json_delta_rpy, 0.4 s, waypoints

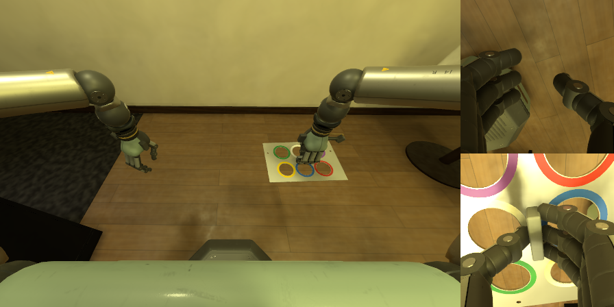R 502 -298 556, -1 -1 -100, -100 -1 1, 5, tips 0 -14 144, 23 9 146, 0 9 146, -23 10 147. L 479 322 562, -1 0 -100, 90 -43 0, 31, tips 0 25 145, 23 -24 147, 0 -23 146, -23 -24 147. Base. Head 0 52. Camera 129 0 1057, 62 0 -79, 0 -100 0

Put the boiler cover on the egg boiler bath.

{"right": {"position": {"x": 0.4, "y": 0.0, "z": 39.5}, "rotation": {"roll": 0.1, "pitch": 0.0, "yaw": -0.1}, "grip": 0.00, "thumb": {"thumb_x": 0.0, "thumb_y": 29.0, "thumb_z": -17.0}, "index": {"index_x": 0.0, "index_y": -19.0, "index_z": -10.0}, "middle": {"middle_x": 0.0, "middle_y": -19.0, "middle_z": -9.0}, "ring": {"ring_x": 0.0, "ring_y": -19.9, "ring_z": -10.0}}, "left": {"position": {"x": 0.6, "y": 0.0, "z": 37.0}, "thumb": {"thumb_x": 0.0, "thumb_y": -0.1, "thumb_z": 0.1}, "index": {"index_x": 0.0, "index_y": 0.1, "index_z": 0.1}, "middle": {"middle_x": 0.0, "middle_y": -0.4, "middle_z": -0.5}, "ring": {"ring_x": 0.0, "ring_y": -0.6, "ring_z": -0.1}}, "base": {"forward": -0.1, "left": 0.1, "turn_left": 0.0}, "head": {"pan": -0.1, "tilt": 0.0}}
